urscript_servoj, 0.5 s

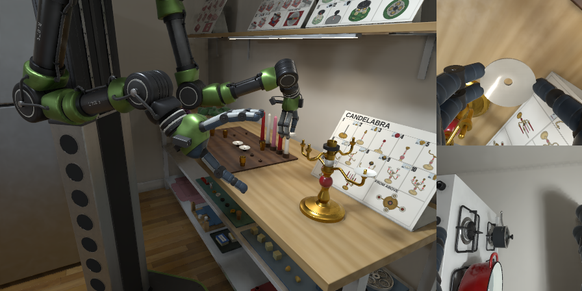R joints 10 -36 141 -1 -63 1, 437 -285 342, 97 -18 -14, 14 -2 99, 126, tips 0 -75 146, 12 74 147, -12 74 147. L joints 0 5 105 -35 -92 -119, 514 282 207, 0 -2 -100, 38 92 -2, 48, tips 0 33 145, 12 -32 146, -12 -33 146. Torso joints 816. Base. Camera 504 -754 535, -23 90 -36, 97 25 0
servoj([0.1739, -0.6308, 2.4593, -0.0098, -1.0936, 0.0090]) # right
rq_move(0) # right
set_thumb([0.000, -0.075, 0.146]) # right
set_index([0.012, 0.074, 0.147]) # right
set_middle([-0.012, 0.074, 0.147]) # right
servoj([0.0016, 0.0893, 1.8405, -0.6133, -1.6111, -2.0856]) # left
rq_move(158) # left
set_thumb([0.000, 0.033, 0.145]) # left
set_index([0.012, -0.032, 0.146]) # left
set_middle([-0.012, -0.033, 0.146]) # left
set_torso([0.816])
set_base([0.000, 0.000, 0.0000])

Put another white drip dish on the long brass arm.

servoj([0.1747, -0.6323, 2.4605, -0.0085, -1.0928, 0.0076]) # right
servoj([-0.1585, 0.2944, 1.7222, -0.6336, -1.7270, -2.0673]) # left
rq_move(188) # left
set_thumb([0.000, 0.025, 0.144]) # left
set_index([0.012, -0.026, 0.145]) # left
set_middle([-0.012, -0.025, 0.145]) # left
set_base([0.000, 0.000, -0.0001])
